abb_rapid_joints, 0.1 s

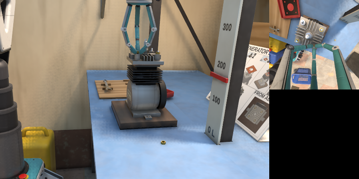R joints 102 53 -86 92 -84 97 -48, 557 -235 1012, 4 5 -100, -5 -100 -5, 8, tips 0 -11 198, 9 5 199, -10 5 199. Torso joints 311. Camera 443 -1052 1121, 13 95 -29, 99 -12 5
MoveAbsJ [101.9,53.5,-85.8,92.2,-84.4,96.7,-47.9], vmax, fine, tool0;
g_MoveTo 8.3;
Set_thumb [0.0,-10.6,198.1];
Set_index [8.7,5.1,198.8];
Set_middle [-9.6,5.0,198.6];
Set_torso [311.3];

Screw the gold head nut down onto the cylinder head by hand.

MoveAbsJ [102.1,53.6,-86.2,92.3,-84.0,96.4,-8.7], vmax, fine, tool0;
g_MoveTo 0.0;
Set_thumb [0.0,-2.1,195.1];
Set_index [-5.4,-1.2,193.1];
Set_middle [2.7,-2.8,193.5];
